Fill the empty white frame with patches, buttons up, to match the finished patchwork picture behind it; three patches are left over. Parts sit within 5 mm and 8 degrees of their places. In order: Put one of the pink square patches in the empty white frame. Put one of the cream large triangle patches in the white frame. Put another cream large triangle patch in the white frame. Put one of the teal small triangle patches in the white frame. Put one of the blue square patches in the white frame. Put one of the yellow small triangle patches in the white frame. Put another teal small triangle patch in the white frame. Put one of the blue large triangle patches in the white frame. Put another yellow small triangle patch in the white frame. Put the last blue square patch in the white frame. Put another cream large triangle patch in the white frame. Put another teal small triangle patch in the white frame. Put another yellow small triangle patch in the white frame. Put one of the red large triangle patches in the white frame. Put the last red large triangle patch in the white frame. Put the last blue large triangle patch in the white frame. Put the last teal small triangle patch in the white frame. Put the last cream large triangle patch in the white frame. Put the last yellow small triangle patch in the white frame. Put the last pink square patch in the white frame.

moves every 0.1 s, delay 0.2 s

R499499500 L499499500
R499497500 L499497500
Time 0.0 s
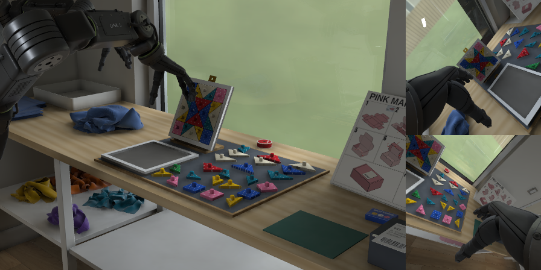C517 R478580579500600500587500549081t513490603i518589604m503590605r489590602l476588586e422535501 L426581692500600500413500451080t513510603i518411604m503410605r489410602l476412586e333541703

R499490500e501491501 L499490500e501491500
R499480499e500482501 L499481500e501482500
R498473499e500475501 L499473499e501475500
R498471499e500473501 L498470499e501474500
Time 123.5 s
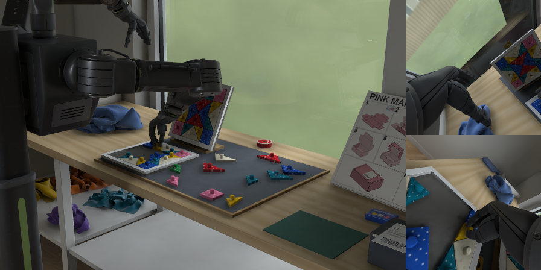C517 R459648699500600500426499568006t512529605i520547606m505548606r491535548l482534544e499576620 L441567734500600500430500429080t513510603i518411604m503410605r489410602l476412586e348527718

hold
hold
R500500498
hold
hold
R500499498
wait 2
R500499499
Rt501504499i499497499m500498499
R500501499t499500500i500499500m500499500
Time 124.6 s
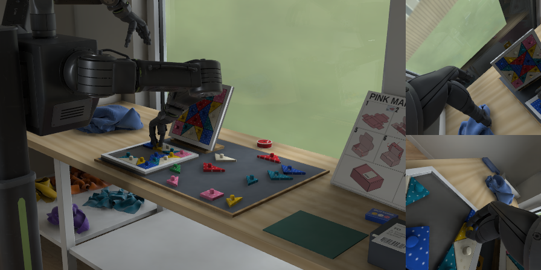C517 R459648699500600501427499568006t512529605i520547606m505548606r491535548l482534544e499576619 L441567734500600500430500429080t513510603i518411604m503410605r489410602l476412586e348527718

Rt500499500i500501500m500501500
Rt500499500i500502500m500502500
Rt500498500i500503500m500503500
Rt500497500i500503500m500503500
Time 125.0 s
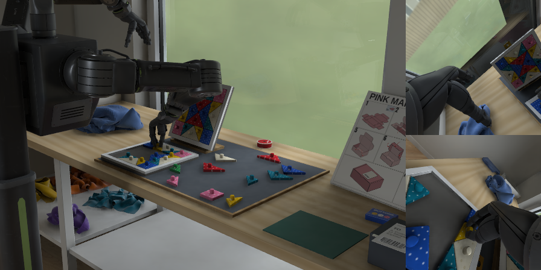C517 R459648699500600501427499568008t512528605i520548606m505548606r491535548l482534544e499576619 L441567734500600500430500429080t513510603i518411604m503410605r489410602l476412586e348527718

Rt501495500i500507500m500506500r500499502l500499502
Rt501497499i500505499m500504499r500498503l500499503
Rr500498503
Rr500499504
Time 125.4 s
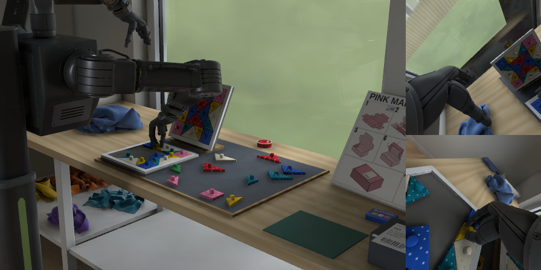C517 R459648699500600500427499568015t512525605i520552606m505552606r491535549l482534544e499576619 L441567734500600500430500429080t513510603i518411604m503410605r489410602l476412586e348527718

R500495499t500499500i500502500m500502500r500500504l500500501
R500487498l500500501
R503481494500502500500i500501500l500500501
R509479486500505500500t500499500l501500501
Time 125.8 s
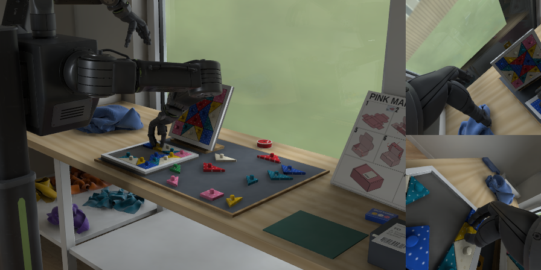C517 R459648699500600500427499568020t512523604i520556605m505555605r491533553l482533547e499576619 L441567734500600500430500429080t513510603i518411604m503410605r489410602l476412586e348527718

R519482476500509500500r500500501l501500501
R530486465499513500500l500500501e519477463 Le501500500
R541490457500516500500l500500501e520478453
R550494452500519500500l500500501e519481445
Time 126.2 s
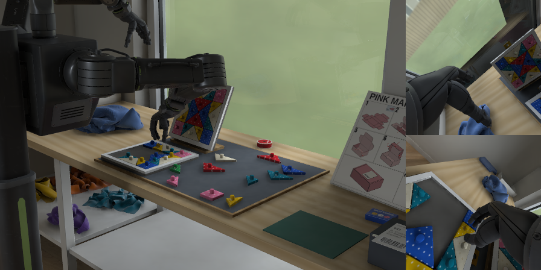C517 R462642695500600500430500572022t512522604i520557605m505557605r491534555l482533548e502571614 L441567734500600500430500429080t513510603i518411604m503410605r489410602l476412586e348527718

R557497452500521500500e516489441
R562499456499522500500e511493444
R566500463499522500500e507499451
R569500471499522500500e503500462
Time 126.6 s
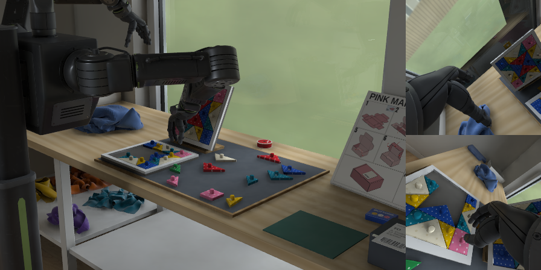C517 R479639680500600501448499585022t512522604i520557605m505557605r491534556l482533549e510563596 L441567734500600500430500429080t513510603i518411604m503410605r489410602l476412586e348527718

R572500479499522500500e501502471
R574500488500522500500e501507485
R576499497500522499500e500507497
R576501505500522499500e501508512
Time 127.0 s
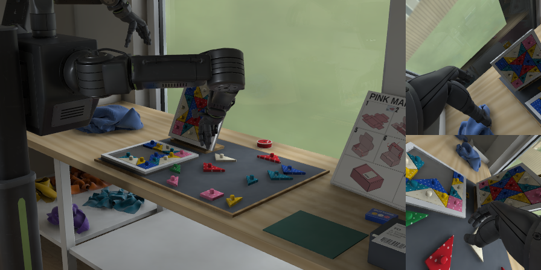C517 R504639669500600500473500596022t512522604i520557605m505557605r491534556l482533549e511563580 L441567734500600500430500429080t513510603i518411604m503410605r489410602l476412586e348527718

R574503512499522499500
R573504520500522499500
R566506523500520499500
R554507523500517499500
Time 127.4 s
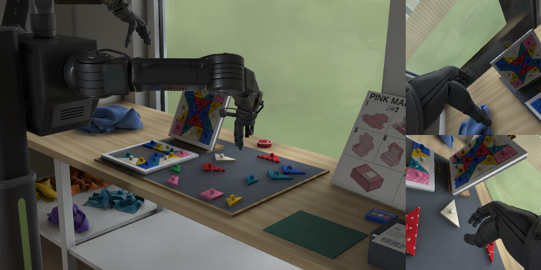C517 R531640670499600500500500600022t512522604i520557605m505557605r491534556l482533549e511566582 L441567734500600500430500429080t513510603i518411604m503410605r489410602l476412586e348527718

R539506519500513498500
R524505514500509498500
R513504509
hold
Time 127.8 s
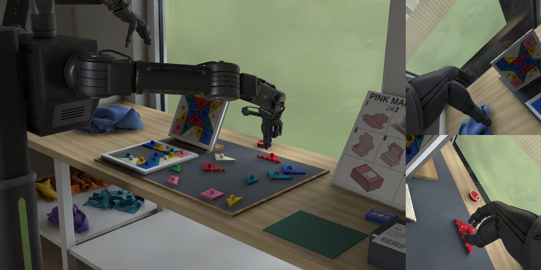C517 R552642677499600499521501598022t512522604i520557605m505557605r491534556l482533549e509574596 L441567734500600500430500429080t513510603i518411604m503410605r489410602l476412586e348527718

R501500502501501499500
hold
hold
hold
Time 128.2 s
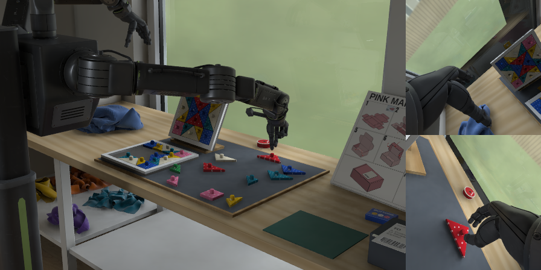C517 R555643680500600500525500597022t512522604i520557605m505557605r491534556l482533549e507576601 L441567734500600500430500429080t513510603i518411604m503410605r489410602l476412586e348527718

hold
R498499499
R497499499
hold
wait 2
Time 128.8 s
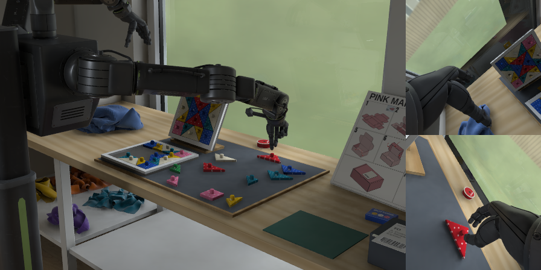C517 R555643680500600500526500597022t512522604i520557605m505557605r491534556l482533549e507576601 L441567734500600500430500429080t513510603i518411604m503410605r489410602l476412586e348527718

R499506499
R499512499
R498516499
R498514499499500500500t500502500i500498500m500497500l501500501
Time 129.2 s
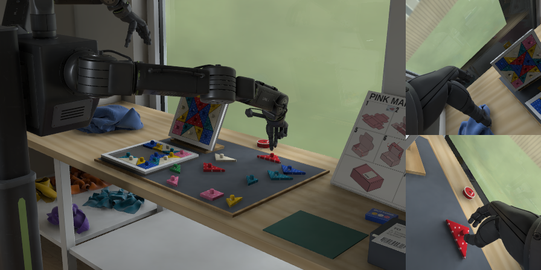C517 R555644680500600500526500597022t512522604i520557605m505557605r491534556l482533549e507577601 L441567734500600500430500429080t513510603i518411604m503410605r489410602l476412586e348527718

R498512499t500504500i500496500m500495500
R499507499500500500500t500504500i500496500m500495500
Rt500504500i500495500m500495500
Rt500504500i500495500m500495500
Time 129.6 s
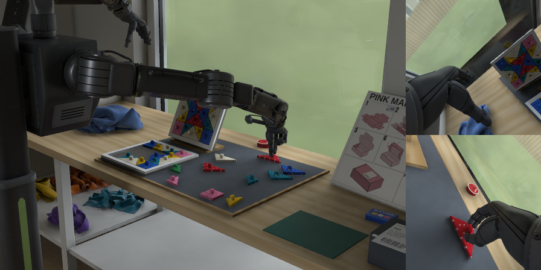C517 R555650680500600499526501597017t512524604i520554605m505553605r491534556l482533550e506580603 L441567734500600500430500429080t513510603i518411604m503410605r489410602l476412586e348527718

Rt500504500i500495500m500495500
Rt500504500i500495500m500495500
Rt500499500i500495500m500500499
Rm500500499
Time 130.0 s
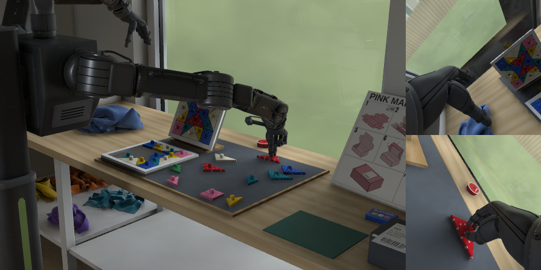C517 R555650680500600500526500597008t513528605i520549605m506549606r491534556l482533550e506581603 L441567734500600500430500429080t513510603i518411604m503410605r489410602l476412586e348527718

Rt501506498i499498499m500496498r500500499l500500499
R499498499t501509498i499500499r500500497l500500498
R498488499t501507498e502490500
R496477498t500507498i500499499l500500498
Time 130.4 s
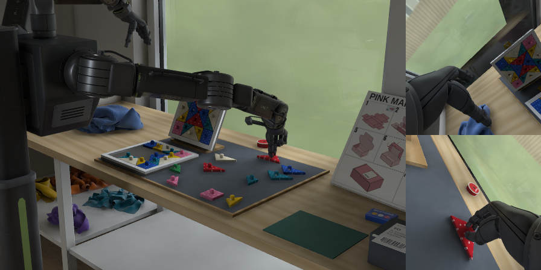C517 R555650680500600500526500597007t513527604i520546606m506548605r491534555l482533550e506581603 L441567734500600500430500429080t513510603i518411604m503410605r489410602l476412586e348527718

R488471496i500497499r500500498l500500498
R477473493
R461480491i499497499m499495498r500500498l500500498
R446489489500501500500t500507498i499497499r500501498
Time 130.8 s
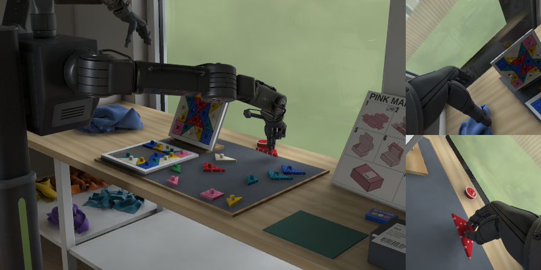C517 R553643679500600500526500597007t513529604i520547605m506548606r492533552l482533547e508575600 L441567734500600500430500429080t513510603i518411604m503410605r489410602l476412586e348527718

R434496487t500508498l500501498e504469473
R426499487r500501498e503484473
R423499489e502496477
R423498492500501501500m500495498e502503485
